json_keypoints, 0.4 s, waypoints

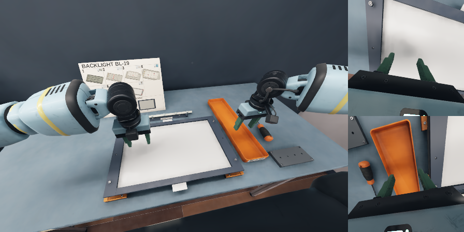R 457 -380 98, 1 0 -100, -1 100 0, 62. L 454 76 100, 1 0 -100, 1 -100 0, 61. Base. Head -10 45. Camera 182 -14 493, 70 -13 -70, -18 -98 0
{"right": {"points": [455.8, -379.6, 218.1, 457.4, -420.6, 98.1, 456.9, -338.7, 98.1]}, "left": {"points": [452.8, 76.6, 220.1, 454.2, 35.6, 100.2, 453.5, 116.6, 99.9]}, "base": [0.0, 0.0, 0.000], "head": [-0.178, 0.780]}

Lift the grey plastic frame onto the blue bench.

{"right": {"points": [455.5, -380.2, 218.1, 457.2, -421.1, 98.1, 456.7, -339.2, 98.1]}, "left": {"points": [452.4, 76.1, 220.4, 453.8, 35.1, 100.5, 453.2, 116.2, 100.2]}, "base": [-3.8, 51.2, 0.002]}
